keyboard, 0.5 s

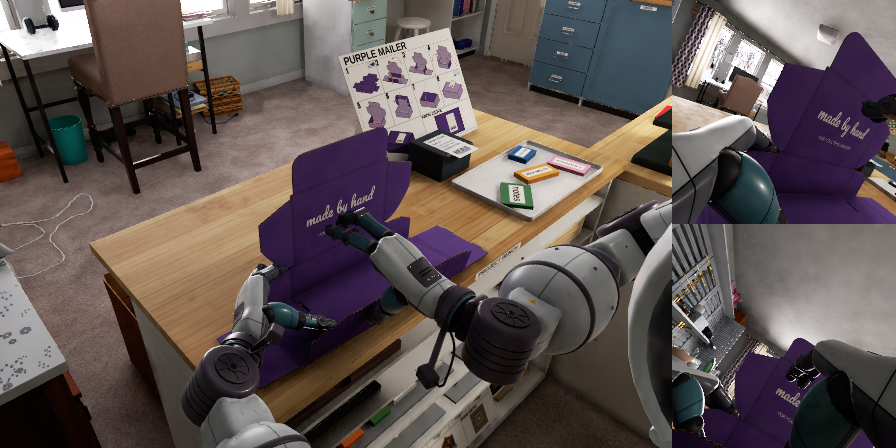R 29 526 633, -53 58 62, -37 -82 44, 119, tips 20 -20 149, 30 132 152, 6 134 153. L -52 612 668, 68 43 59, 53 26 -81, 116, tips 23 9 153, 30 -129 154, 6 -126 155. Base. Camera 652, 0 57 82, 100 0 0

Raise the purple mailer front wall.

R> thumb 1 3 1 L> d12 r23 k15 q2 l12 z3 thumb 0 6 -3 index 0 -6 -3 middle 0 -8 -2
